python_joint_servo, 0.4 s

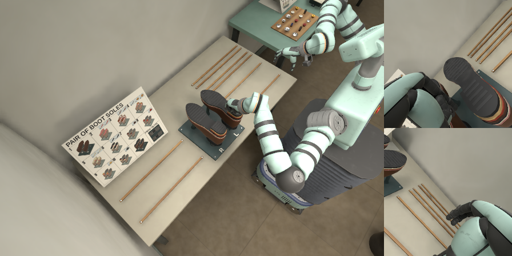R joints 130 34 -65 112 132 -128 151, 390 62 321, 0 0 -100, 100 2 0, 71, tips 12 -3 104, 18 81 105, 3 81 105. L joints 144 123 -116 133 105 -81 64, 429 376 238, 0 1 -100, -100 -2 0, 0, tips 18 -37 67, 14 -40 105, 5 -36 63. Torso joints 157. Base. Camera 170 917 1158, 32 -35 -88, -74 -67 -1
right.servo_j([2.270, 0.594, -1.143, 1.963, 2.302, -2.236, 2.630])
right.gripper.move(0.071)
right.move_thumb(0.012, -0.003, 0.104)
right.move_index(0.018, 0.081, 0.105)
right.move_middle(0.003, 0.081, 0.105)
left.servo_j([2.513, 2.154, -2.023, 2.319, 1.834, -1.415, 1.110])
left.gripper.move(0.000)
left.move_thumb(0.018, -0.037, 0.067)
left.move_index(0.014, -0.040, 0.105)
left.move_middle(0.005, -0.036, 0.063)
torso.move(0.157)
base.move(0.000, 0.000, 0.000)

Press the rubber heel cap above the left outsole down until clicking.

right.servo_j([2.273, 0.592, -1.143, 1.962, 2.304, -2.236, 2.631])
right.move_thumb(0.013, -0.003, 0.104)
right.move_index(0.018, 0.080, 0.105)
left.servo_j([2.506, 2.066, -2.018, 2.393, 1.798, -1.403, 1.267])
left.move_thumb(0.018, -0.038, 0.067)
